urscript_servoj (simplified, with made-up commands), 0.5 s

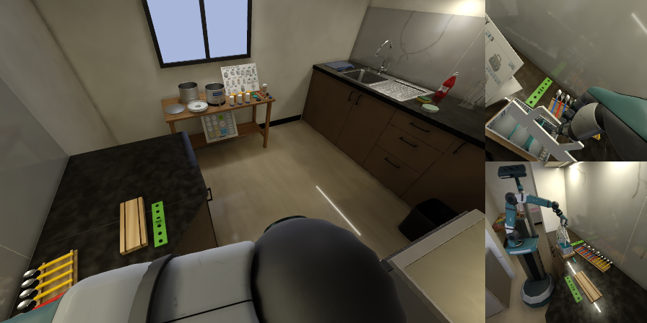R joints -96 13 97 46 -5, -10 515 347, 8 -23 -97, -17 96 -24, 0, tips 15 39 125, 19 53 125, 6 53 125. Torso joints 694. Base. Camera 22 165 820, 72 -7 -69, -10 -100 0
servoj([-1.6827, 0.2352, 1.7007, 0.7997, -0.0825])
rq_move(255)
set_thumb([0.015, 0.039, 0.125])
set_index([0.019, 0.053, 0.125])
set_middle([0.006, 0.053, 0.125])
set_torso([0.694])
set_base([0.000, 0.000, 0.0000])

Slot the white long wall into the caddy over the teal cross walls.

servoj([-1.6921, 0.2446, 1.7268, 0.7677, -0.0956])
set_thumb([0.019, 0.059, 0.117])
set_index([0.020, 0.038, 0.119])
set_middle([0.006, 0.047, 0.122])
set_base([0.000, 0.000, 0.0003])
